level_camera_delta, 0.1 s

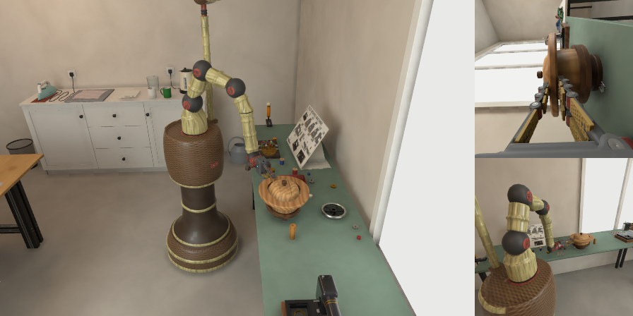R 159 956 1519, 33 -3 -94, 1 100 -2, 18. Base. Camera 1083, -1 48 88, 100 3 0

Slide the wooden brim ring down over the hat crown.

R500519500499500500489
